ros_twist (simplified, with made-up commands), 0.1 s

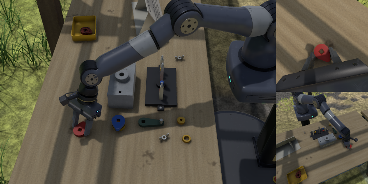R 720 312 16, 22 31 -93, 82 -57 1, 48. Base. Camera 471 964 958, 5 -66 -75, -100 -6 -1

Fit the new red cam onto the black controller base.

twist: {linear: {x: -0.001, y: -0.001, z: -0.005}, angular: {x: -0.02, y: 0.02, z: 0.00}}
gripper: {position: 0.037}
cmd_vel: {linear: {x: 0.000, y: 0.000}, angular: {z: 0.00}}
